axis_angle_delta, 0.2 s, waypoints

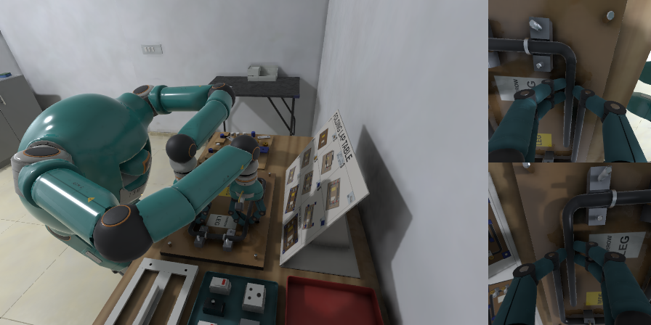R 543 -105 39, 0 1 -100, -100 -1 0, 7, tips 0 -12 144, 12 12 146, -12 12 146. L 386 -118 37, 0 0 -100, -100 -2 0, 7, tips 0 12 145, 12 -12 146, -12 -12 146. Base. Camera 647 -591 563, -18 82 -55, 98 19 -4

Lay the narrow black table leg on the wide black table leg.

right position: 0.0 0.0 -0.4; rotation: -0.48 0.47 0.75 0.5; gripper: 0.0; thumb: 0.0 2.0 -1.1; index: 0.0 -1.6 -0.7; middle: 0.0 -1.8 -0.9
left position: -0.1 -0.1 -0.4; rotation: -0.21 0.07 -0.97 0.9; gripper: 0.0; thumb: 0.0 -2.1 -1.1; index: 0.0 1.7 -0.8; middle: 0.0 1.7 -0.7
base: 0.0 0.0 0.0
